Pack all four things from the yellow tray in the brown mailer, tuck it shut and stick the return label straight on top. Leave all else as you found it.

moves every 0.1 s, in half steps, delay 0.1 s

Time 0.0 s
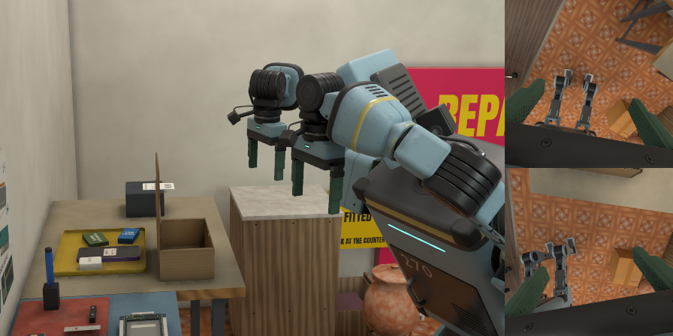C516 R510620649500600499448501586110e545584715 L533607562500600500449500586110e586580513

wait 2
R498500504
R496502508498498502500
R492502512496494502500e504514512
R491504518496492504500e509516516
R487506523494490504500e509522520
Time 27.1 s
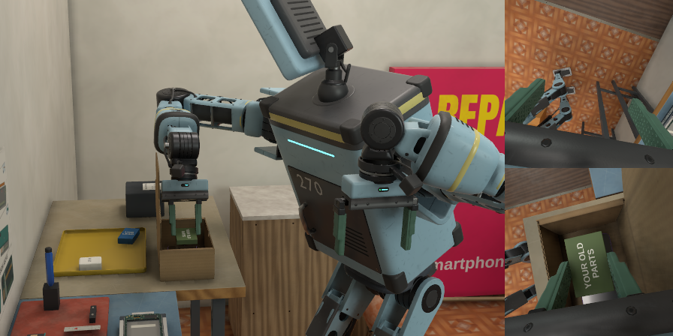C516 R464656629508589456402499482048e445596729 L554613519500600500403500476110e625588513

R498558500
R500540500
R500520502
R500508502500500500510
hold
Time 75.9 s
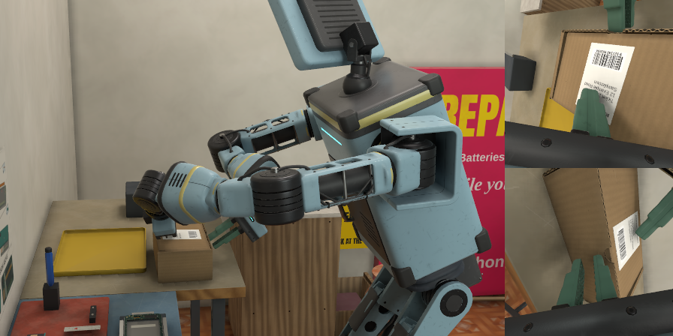C516 R479662639420558483444418489014e484624716 L455651636509569572515571431000e514603556

L544508510
L544508510
L544508510
L544508510
L544508510
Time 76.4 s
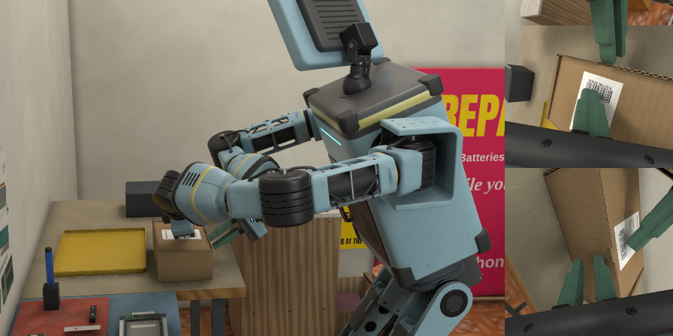C516 R479663639420558483443418489014e484624716 L465652638508569572514571431000e518601549

L540508510
L528506507
hold
hold
hold
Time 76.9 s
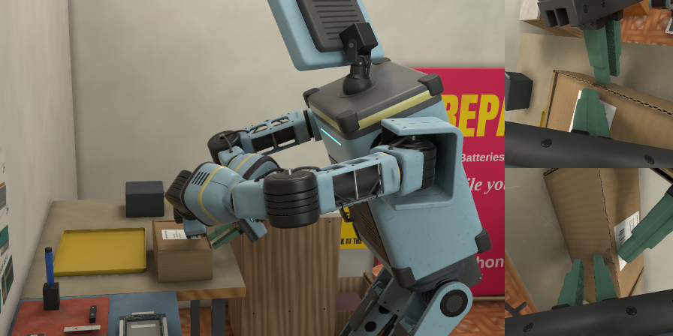C516 R479663639420558483443418489014e484624716 L471652639509569572514571431000e520601546

R516486509 L502480492
R533470519500500502540 L499454482
R531450531500500502540e492476510 L499436462
R517438537500500500540 L504434446500500498540
R503442534500500500530 L506434438500500500540
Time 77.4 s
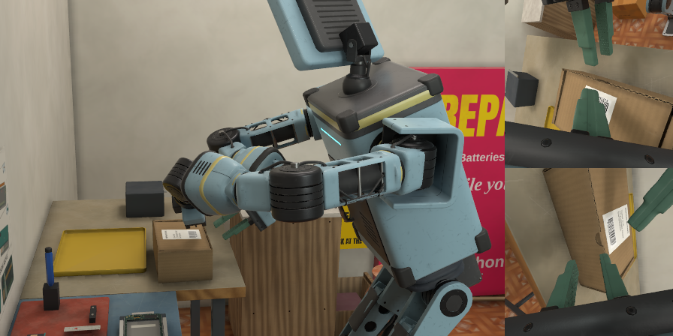C516 R484654644420557483444418489037e484622717 L471642633510569572515570430000e522597544

R495460524 L508442438500502500540
R493476514 L508454448500502498540
L507466462500500498528
R500500500 L505484480500500500500
L502494494
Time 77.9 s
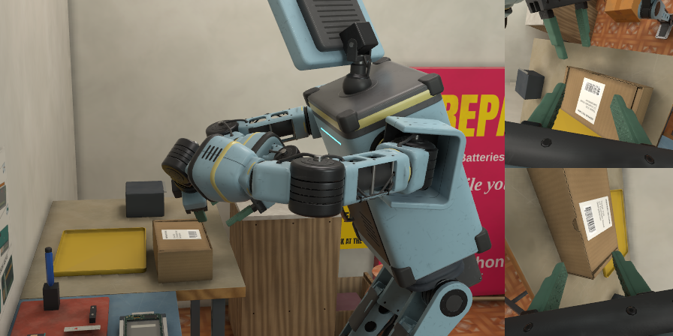C516 R483647649420557483444418488060e482617722 L473629620510569572515570431060e530591536

hold
hold
hold
hold
hold
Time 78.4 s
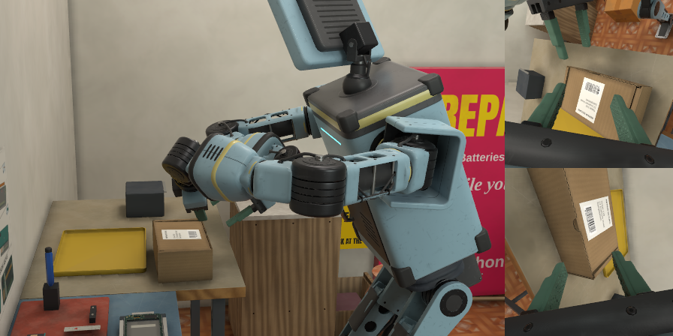C516 R483647649420557483444418489060e482617722 L473629620510569572515570430060e531591535

hold
hold
hold
hold
hold
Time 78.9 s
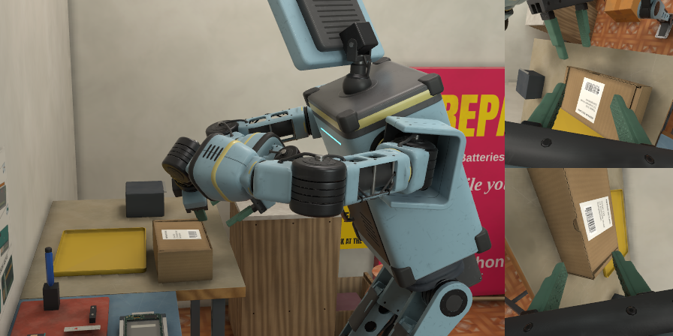C516 R483647649420557483444418489060e482617722 L473629620510569572515570430060e531591535

done
